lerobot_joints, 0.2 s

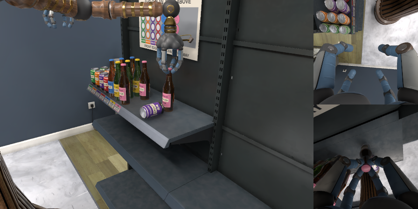R joints -45 80 88 86 -80 -91 112, 767 -195 220, 0 0 -100, -89 -45 0, 19, tips 0 -19 178, 20 0 178, 0 20 178, -19 0 178. L joints 100 106 -83 127 107 -86 78, 440 520 403, 0 0 -100, -63 -78 0, 107, tips 0 63 179, 63 0 179, 0 -63 179, -63 0 179. Torso joints 600. Base. Camera 62 -1096 502, 53 76 -38, 82 -57 1
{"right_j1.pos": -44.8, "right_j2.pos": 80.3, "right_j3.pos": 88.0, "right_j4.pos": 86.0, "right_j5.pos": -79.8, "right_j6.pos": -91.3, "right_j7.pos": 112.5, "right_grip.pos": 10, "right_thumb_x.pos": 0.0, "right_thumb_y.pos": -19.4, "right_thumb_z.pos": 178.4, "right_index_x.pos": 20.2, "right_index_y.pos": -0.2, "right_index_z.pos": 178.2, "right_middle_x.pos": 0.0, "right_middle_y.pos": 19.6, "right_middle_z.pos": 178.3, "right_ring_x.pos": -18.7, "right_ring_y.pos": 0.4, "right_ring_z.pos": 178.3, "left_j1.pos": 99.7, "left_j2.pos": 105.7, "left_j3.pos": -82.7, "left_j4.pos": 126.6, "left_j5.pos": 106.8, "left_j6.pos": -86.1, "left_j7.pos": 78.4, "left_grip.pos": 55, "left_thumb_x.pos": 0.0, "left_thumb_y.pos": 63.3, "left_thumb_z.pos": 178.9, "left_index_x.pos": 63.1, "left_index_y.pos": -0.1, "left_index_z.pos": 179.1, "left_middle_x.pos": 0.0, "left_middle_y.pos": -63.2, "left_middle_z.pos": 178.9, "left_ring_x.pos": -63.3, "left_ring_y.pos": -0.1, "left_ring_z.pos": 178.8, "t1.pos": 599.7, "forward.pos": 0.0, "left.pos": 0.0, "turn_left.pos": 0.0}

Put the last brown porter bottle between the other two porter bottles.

{"right_j1.pos": -44.9, "right_j2.pos": 80.7, "right_j3.pos": 87.4, "right_j4.pos": 86.2, "right_j5.pos": -80.2, "right_j6.pos": -91.9, "right_j7.pos": 112.4, "right_grip.pos": 2, "right_thumb_x.pos": 0.0, "right_thumb_y.pos": 8.9, "right_thumb_z.pos": 158.9, "right_index_x.pos": -20.2, "right_index_y.pos": -0.3, "right_index_z.pos": 148.7, "right_middle_x.pos": -0.1, "right_middle_y.pos": -18.9, "right_middle_z.pos": 148.9, "right_ring_x.pos": 20.7, "right_ring_y.pos": 0.3, "right_ring_z.pos": 147.9, "left_j1.pos": 99.8, "left_j2.pos": 105.7, "left_j3.pos": -82.7, "left_j4.pos": 126.6, "left_j5.pos": 106.8, "left_j6.pos": -86.1, "left_j7.pos": 78.4, "left_grip.pos": 55, "left_thumb_x.pos": 0.0, "left_thumb_y.pos": 63.6, "left_thumb_z.pos": 178.9, "left_index_x.pos": 63.5, "left_index_y.pos": -0.1, "left_index_z.pos": 179.1, "left_middle_x.pos": 0.0, "left_middle_y.pos": -63.6, "left_middle_z.pos": 178.9, "left_ring_x.pos": -63.5, "left_ring_y.pos": -0.1, "left_ring_z.pos": 178.8, "t1.pos": 599.9, "forward.pos": 0.0, "left.pos": -0.2, "turn_left.pos": 0.0}
